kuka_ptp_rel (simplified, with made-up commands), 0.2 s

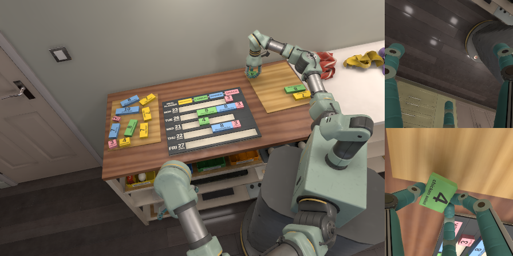R joints 104 73 -93 67 -134 126 22, 444 -611 73, -1 1 -100, -31 95 2, 31, tips 0 -49 147, 8 6 146, -9 6 147. L joints 138 51 -106 91 -117 145 -106, 424 334 289, 0 0 -100, 0 -100 0, 142, tips 0 82 147, 71 -41 147, -71 -41 147. Torso joints 264. Base. Camera 236 520 1041, 32 -53 -79, -91 -40 -10

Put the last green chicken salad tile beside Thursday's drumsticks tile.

R: PTP_REL {A1 0.11, A2 -1.29, A3 -0.56, A4 4.18, A5 1.71, A6 -0.35, A7 -8.34}
R: GRIP(15.4)
